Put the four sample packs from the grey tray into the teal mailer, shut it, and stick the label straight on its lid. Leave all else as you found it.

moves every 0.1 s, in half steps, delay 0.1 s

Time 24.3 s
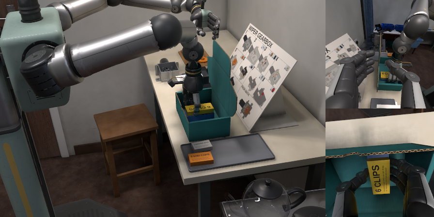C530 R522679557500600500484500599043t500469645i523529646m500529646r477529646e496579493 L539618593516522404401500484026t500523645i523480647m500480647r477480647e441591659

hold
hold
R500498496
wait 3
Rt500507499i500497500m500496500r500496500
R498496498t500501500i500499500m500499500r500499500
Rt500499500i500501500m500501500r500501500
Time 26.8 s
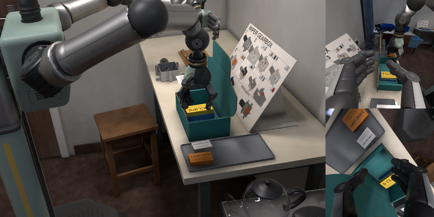C530 R524657526500600501410500543055t500463645i523535646m500535647r477535647e487560465 L539618593516522404401500484026t500523645i523480647m500480647r477480647e441591659

R502502434500440500500e491512454
R502510434498438500500e495520456
R500526436498442500500e495522460
R501552458500460500500e509542472
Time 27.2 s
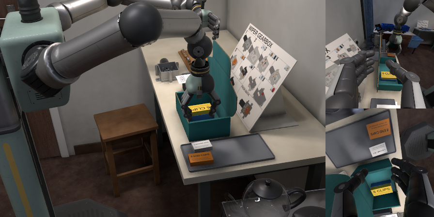C530 R524658512500600500400500499055t500463645i523535646m500535647r477535647e484561454 L539618593516522404401500484026t500523645i523480647m500480647r477480647e441591659

R499570480500480500500e520552487
R498564494e522550497
R498540500e516542498
R496518500
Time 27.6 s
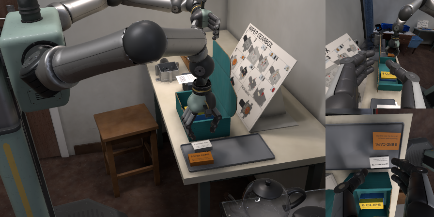C530 R525671506500600500402500479055t500463645i523535646m500535647r477535647e486571449 L539618593516523404401500484026t500523645i523480647m500480647r477480647e441591659

hold
hold
hold
hold
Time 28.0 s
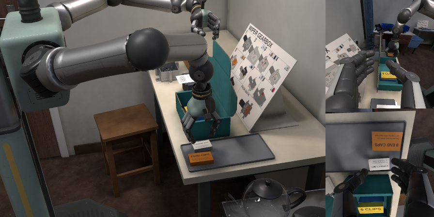C530 R524674506500600500402500480055t500463645i523535646m500535647r477535647e487573449 L539618593516523404401500484026t500523645i523480647m500480647r477480647e441591659

hold
R498498502
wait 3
R498500500t500497500i500504500m500504500r500504500
R500504500t500493500i500507500m500507500r500507500
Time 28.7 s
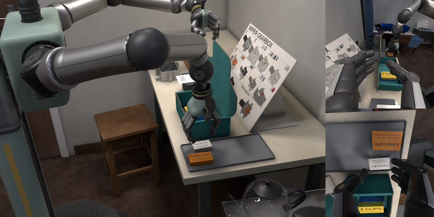C530 R524674506500600500402500480055t500463645i523535646m500535647r477535647e487573449 L539618593516523404401500484026t500523645i523480647m500480647r477480647e441591659

R500508500t500490500i500510500m500510500r500510500
R498510500t500488500i500512500m500512500r500511500
R498510500500502500500r500509500
R498510500i500506500m500506500
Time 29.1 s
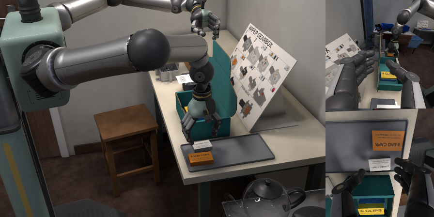C530 R525676506500600500402500480072t500455645i523544647m500544647r477544647e487574449 L539618593516523404401500484026t500523645i523480647m500480647r477480647e441591659

R498508500
R500506500
R500514500
R498522500
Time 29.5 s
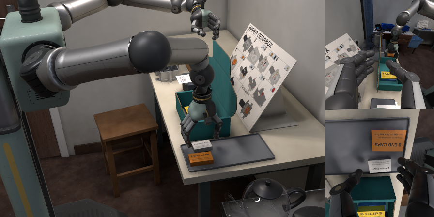C530 R525678506500600500402500481083t500449645i523549647m500549647r477549647e488575450 L539618593516523404401500484026t500523645i523480647m500480647r477480647e441591659

R496528500
R498526500
R498514500
hold
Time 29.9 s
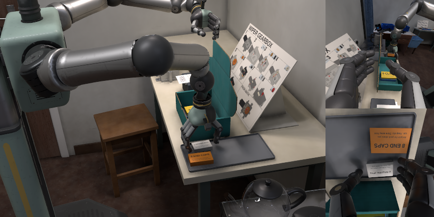C530 R525684506500600500402500480083t500449645i523550647m500550647r477549647e489579450 L539618593516523404401500484026t500523645i523480647m500480647r477480647e441591659

R498498500
hold
Rt500503500i500498500m500498500r500499500
R498500498t500506500i500495500m500495500r500495500
Rt500510500i500491500m500492500r500492500
Rt500510500i500489500m500489500r500489500
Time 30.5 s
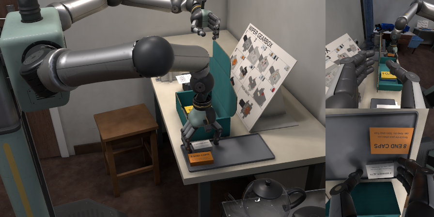C530 R525684506500600500402500481081t500450645i523549647m500549647r477549647e489579450 L539618593516523404401500484026t500523645i523480647m500480647r477480647e441591659

Rt500508500i500495500m500495500r500490500
Ri500495500m500495500r500495500
Rt500504500i500496500m500496500r500496500
Rt500508498i500495499m500495499r500496499
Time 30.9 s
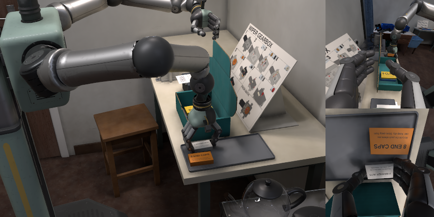C530 R525684506500600500402500481063t500460645i523539647m500540647r477539647e489579450 L539618593516523404401500484026t500523645i523480647m500480647r477480647e441591659

Rt500519496i500490499m500490499r500490499
Rt500525494i500488498m500488498r500487498
R498494500t500521496i500490499m500489499r500489499
R498482500t500519497i500490499m500488499r500488499
R498468500t500514498i500492500m500490499r500490499
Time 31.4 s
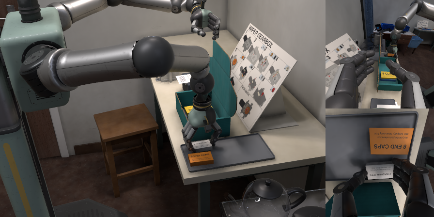C530 R525684506500600500402500481058t500463645i523536646m500538646r477537647e489579450 L539618593516523404401500484026t500523645i523480647m500480647r477480647e441591659

R498440500t500511498i500494499m500492499r500492499
R498418504t500507499i500503500m500493499r500493499
R501412524500502500500t500505499i500507500m500494499r500494499e493454520
R505422548t500504500i500507501m500495500r500495500
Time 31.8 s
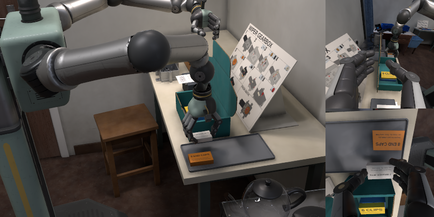C530 R525672507500600500402500481059t500463645i523530646m500539647r477538647e487574449 L539618593516523404401500484026t500523645i523480647m500480647r477480647e441591659

R510450574500502500500t500503500r500496500
R515478594i500502501m500494500r500495500
R515500600500502500500t500507499i500498500m500493499r500494499
R513514598500504500500t500510499i500495500m500492499r500493499
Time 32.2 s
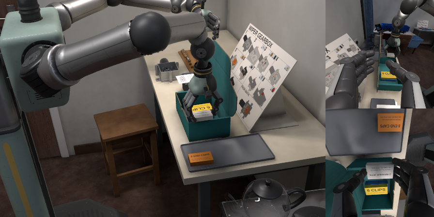C530 R527661521500600500402500482060t500461645i523537647m500539647r477538647e489567461 L539618593516523404401500484026t500523645i523480647m500480647r477480647e441591659

R508542576t500511498i500495499r500493499
R505568552e520536561
R503582524t500510498i500498499m500493499
R500582506t500508499i500501500m500494499r500494499
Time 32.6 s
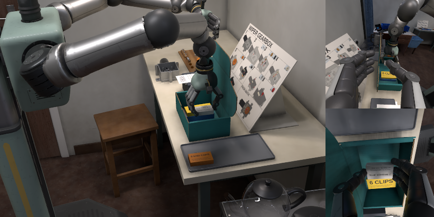C530 R530670539500600500401499484059t500461645i523534646m500538647r477537647e495572478 L539618593516522404401500484026t500523645i523480647m500480647r477480647e441591659

R498562498t500507499m500495499r500495499
R498538498t500506499
R498516498
R498504498
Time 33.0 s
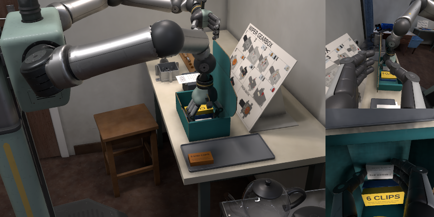C530 R530684540500600500401500484060t500461645i523534646m500539647r477537647e497580481 L539618593516523404401500484026t500523645i523480647m500480647r477480647e441591659

Rt500507499m500494499
hold
Rt500508499
hold
R498498498
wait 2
R498496498t500504500m500497500r500497500
Rt500499500i500501500m500499500r500499500
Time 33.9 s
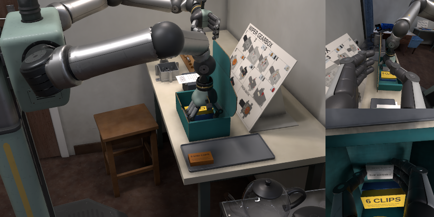C530 R530685540500600500401500484060t500461645i523534646m500538646r477537647e497581480 L539618593516522404401500484026t500523645i523480647m500480647r477480647e441591659

Rm500501500r500501500
R498496498t500499500r500501500
R498482498i500502500m500501500r500502500
R498460498t500499500i500502500m500502500
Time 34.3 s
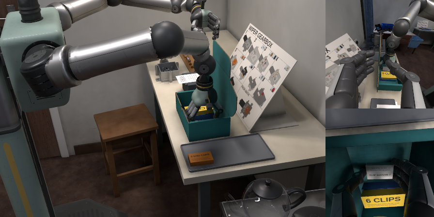C530 R530684539500600500401500484063t500460645i523534646m500540646r477538647e497580480 L539618593516522404401500484026t500523645i523480647m500480647r477480647e441591659

R498430498t500495500i500506500m500506500r500505500
R496410494500504500500i500508500
R493410476500522500500m500503500
R491428454498542500500t500498500
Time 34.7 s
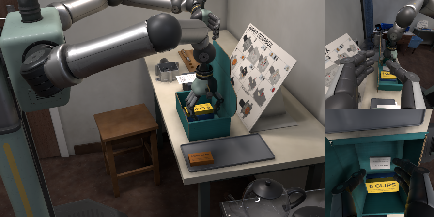C530 R530673539500600500401500484068t500458645i523538646m500543646r477541647e495573478 L539618593516522404401500484026t500523645i523480647m500480647r477480647e441591659

R490458438498556500500m500499500e483472454
R488482432500562500500e483478450
R486494430500562500500e484494444
R488498432500562502500m500499500
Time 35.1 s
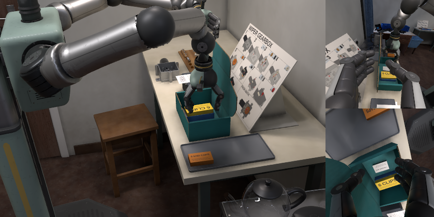C530 R528660527501600500403501524072t500455645i523543646m500544646r477543647e491567466 L539618593516522404401500484026t500523645i523480647m500480647r477480647e441591659

R488500430500564502500
R488500430500564500500e482504446
R486500430500562500500e477494451
R486500432500562500500e477502451
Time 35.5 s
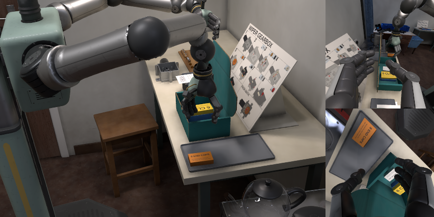C530 R526661512500600500425500566071t500455645i523543646m500544646r477543647e487568452 L539618593516522404401500484026t500523645i523480647m500480647r477480647e441591659

R486506432498564500500
R488514432498562500500
R488532436500558500500
R488548444500552500500
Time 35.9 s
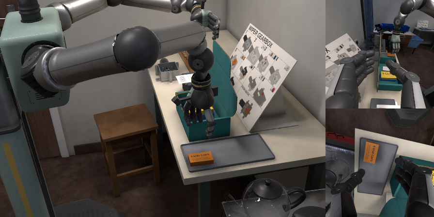C530 R523662497500600500463500593071t500455645i523543646m500544646r477543647e481571440 L539618593516522404401500484026t500523645i523480647m500480647r477480647e441591659

R491550464500534500500
R496538486500514500500
R496522498
hold
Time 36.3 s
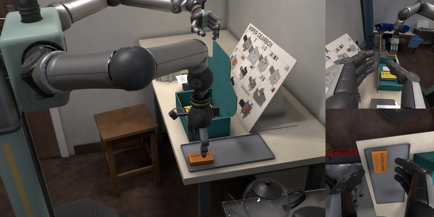C530 R522673489500600500489500599071t500455645i523543646m500544646r477543647e479578434 L539618593516523404401500484026t500523645i523480647m500480647r477480647e441591659

hold
hold
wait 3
R498498502
hold
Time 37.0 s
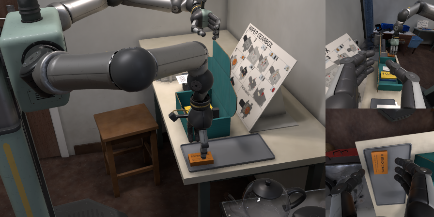C530 R522673489500600500489500599071t500455645i523543646m500544646r477543647e479578434 L539618593516523404401500484026t500523645i523480647m500480647r477480647e441591659

hold
hold
R498506500t500504500i500496500m500496500r500497500
R498514500t500505500i500495500m500495500r500495500
R500518500i500495500m500495500e508502510
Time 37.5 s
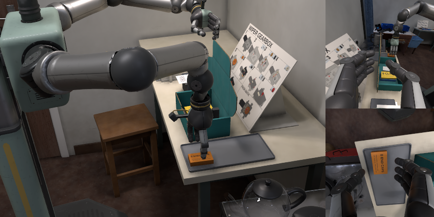C530 R522674489500600500489500599070t500455645i523543646m500543646r477543647e480578434 L539618593516523404401500484026t500523645i523480647m500480647r477480647e441591659

R500518500t500505500i500495500m500495500r500495500
R498522500t500501500i500500501m500499500r500499500
R496526500t500507499i500496500m500496500r500496500
R496528498t500501500i500499500m500499500r500499500
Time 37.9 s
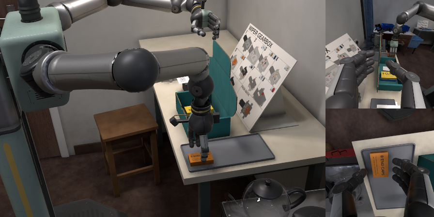C530 R522678489500600500489500599061t500460645i523537646m500538646r477538647e481580435 L539618593516523404401500484026t500523645i523480647m500480647r477480647e441591659

R498526500t500504500i500498500m500498500r500498500
R498514500t500512498i500493499m500493499r500493499
R498502500t500502500i500499500m500499500r500499500
R498498500t500499500m500499500r500499500
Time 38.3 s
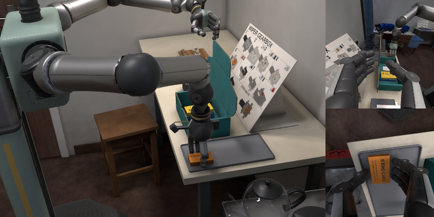C530 R522684489500600500489500599054t500465645i523535646m500536646r477536647e482582435 L539618593516523404401500484026t500523645i523480647m500480647r477480647e441591659

Rt500495501
Rt500501500i500498500m500498500r500498500
R498500500t500504500i500495500m500495500r500495500
hold
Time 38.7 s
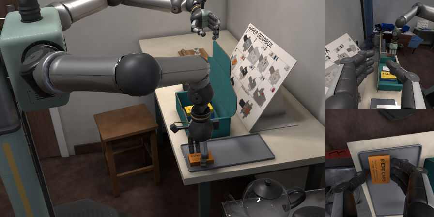C530 R522684489500600500489500599051t500465645i523534646m500534646r477534647e482582435 L539618593516523404401500484026t500523645i523480647m500480647r477480647e441591659

Rt500504500i500495500m500495500r500495500
Rt500502500i500499500m500499500r500499500
Rt500511498i500495499m500495499r500495499
R498496500t500521494i500490498m500490498r500490498
R498484500t500526491i500487497m500487497r500487497
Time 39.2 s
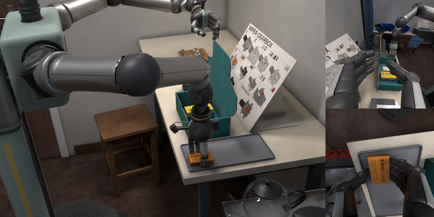C530 R522684489500600500489500599043t500470645i523530646m500530646r477530647e482582435 L539618593516523404401500484026t500523645i523480647m500480647r477480647e441591659

R498464500t500522492i500488497m500488497
R498436500t500521493i500487497m500487497r500487497
R498412506t500519494i500488497m500488497e490460504
R499412528t500518495i500488498m500488498r500488498e501454524
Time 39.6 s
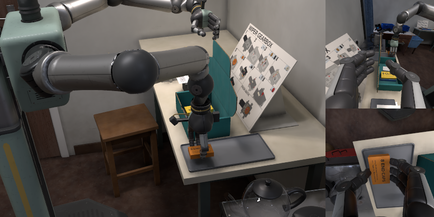C530 R522674489500600501489499599041t500471644i523529646m500529646r477529646e480580434 L539618593516523404401500484026t500523645i523480647m500480647r477480647e441591659

R502424556498498500500t500517495i500489498m500489498r500489498
R504456582
R507480600500498500500t500516496i500490498m500490498r500490498
R507494606500498500500t500515496i500491498m500491498
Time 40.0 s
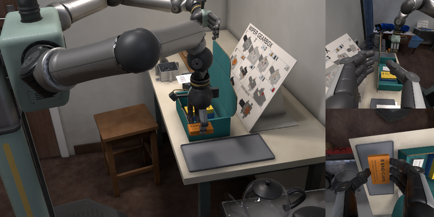C530 R523661503500600500488500599041t500471644i523529646m500529646r477529647e482571442 L539618593516523404401500484026t500523645i523480647m500480647r477480647e441591659

R505496604500498500500r500491498e535486595
R505498604t500515496
R505498604502498500500t500514496i500492498m500492498
R505500604
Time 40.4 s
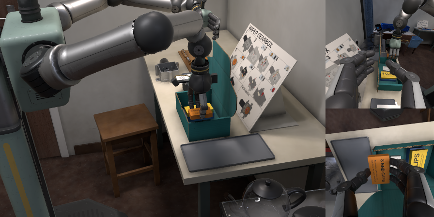C530 R525661526500600500487500599041t500471645i523529646m500529646r477529647e490568462 L539618593516522404401500484026t500523645i523480647m500480647r477480647e441591659

R505500604500498500500r500492498e511492606
R507502602500496498500e503488612
R507506598e501500604
R502532574e506524580
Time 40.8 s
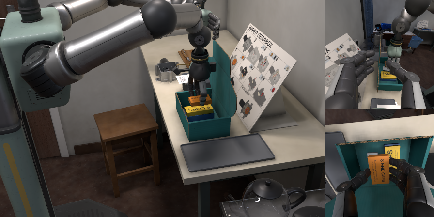C530 R527662549500600499485501599041t500470645i523529646m500529646r477529647e493567484 L539618593516522404401500484026t500523645i523480647m500480647r477480647e441591659

R501554546
R500554516
R500538502
R498518496
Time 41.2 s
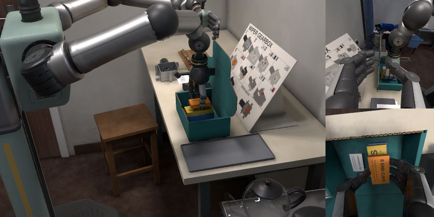C530 R528672558500600499484500599041t500470645i523529646m500529646r477529647e494573496 L539618593516522404401500484026t500523645i523480647m500480647r477480647e441591659

hold
hold
hold
hold
hold
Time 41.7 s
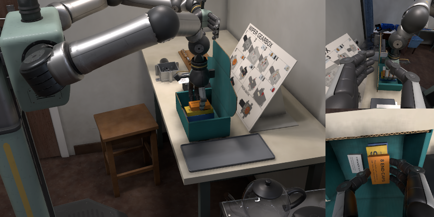C530 R528673558500600500484500599041t500470645i523529646m500529646r477529647e495574496 L539618593516522404401500484026t500523645i523480647m500480647r477480647e441591659

hold
R498498496
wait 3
Rt500508498i500496499m500496499r500496499
R498496498t500501500i500499500m500499500r500499500
Rt500499500i500501500m500501500r500501500
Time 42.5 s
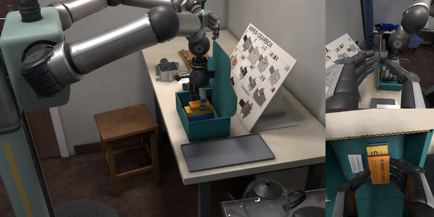C530 R528673558500600500484500599041t500470645i523529646m500529646r477529647e495574495 L539618593516522404401500484026t500523645i523480647m500480647r477480647e441591659

R498496498
R498486498t500499500i500501500m500501500r500501500
R500470496i500501500m500501500r500501500
R498448486504500502500t500496500i500504500m500504500r500504500
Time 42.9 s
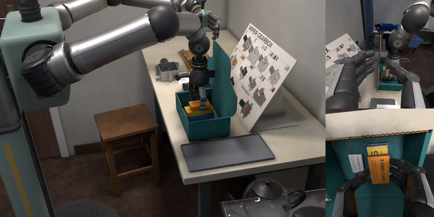C530 R528672558500600500484500599045t500468645i523530646m500530647r477530647e495574495 L539618593516522404401500484026t500523645i523480647m500480647r477480647e441591659

R497436472508500502500
R496458440514500502500
R496486412522500503500
R497502398526500505500
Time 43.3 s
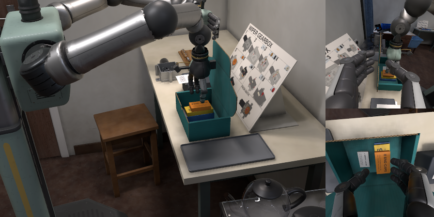C530 R527662551500600506484494599051t500465645i523534646m500534646r477534647e494569483 L539618593516522404401500484026t500523645i523480647m500480647r477480647e441591659

R497506398526500505500
R495506404524500505500t500499500
R496504416522500505500
R496504436518500503500
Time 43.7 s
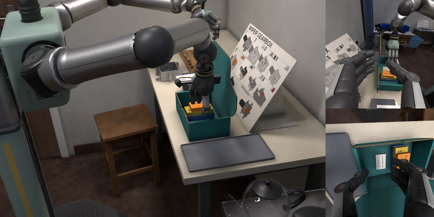C530 R527663530496597525485475596052t500465645i523534646m500534646r477534647e489575451 L539618593516523404401500484026t500523645i523480647m500480647r477480647e441591659

R497502460512500502500
R497500482
hold
hold
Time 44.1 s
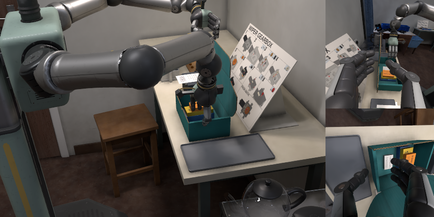C530 R527663520495594534485465593053t500464645i523534646m500534646r477534647e483579439 L539618593516523404401500484026t500523645i523480647m500480647r477480647e441591659

hold
hold
hold
hold
hold
